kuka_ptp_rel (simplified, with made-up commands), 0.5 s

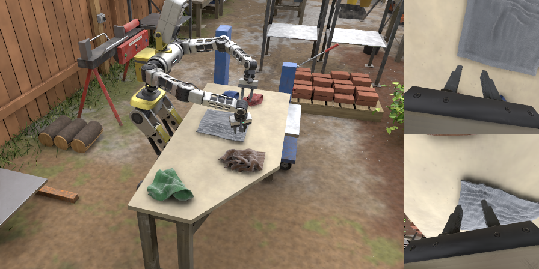R joints 89 32 -103 43 -56 80 -113, 583 -254 826, -6 39 -92, -88 -45 -14, 40. L joints 101 10 -111 58 118 -72 -47, 560 27 875, 0 -21 -98, -100 -2 0, 40. Torso joints 321. Base. Camera 831 -1738 1803, -25 79 -56, 95 30 1

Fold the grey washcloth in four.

R: PTP_REL {A1 7.10, A2 0.88, A3 -6.23, A4 13.09, A5 -6.42, A6 -4.04, A7 28.13}
L: PTP_REL {A1 0.09, A2 -0.02, A3 0.04, A4 -0.05, A5 0.05, A6 -0.11, A7 0.00}
SET_torso({t1 -1.0})
